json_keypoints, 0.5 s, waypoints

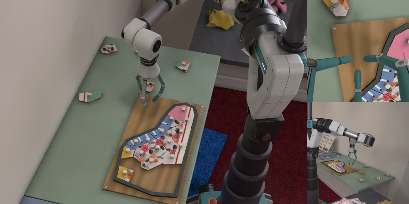R 354 -250 75, 0 1 -100, -57 82 0, 29, tips 0 -21 199, 18 10 200, -18 10 199. Base. Camera 462 1004 1420, -7 -68 -73, -100 9 1
{"arm": {"points": [353.8, -250.7, 194.9, 368.1, -270.1, 74.9, 340.2, -230.1, 75.0], "thumb": [0.0, -20.9, 199.4], "index": [17.8, 10.2, 199.9], "middle": [-18.2, 10.5, 199.4]}, "base": [0.0, 0.0, 0.000]}

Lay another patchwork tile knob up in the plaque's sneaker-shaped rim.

{"arm": {"points": [343.3, -475.0, 194.8, 357.6, -494.8, 74.8, 329.8, -454.9, 74.8], "thumb": [0.0, -20.6, 199.4], "index": [17.6, 10.9, 199.8], "middle": [-18.3, 10.4, 199.3]}}
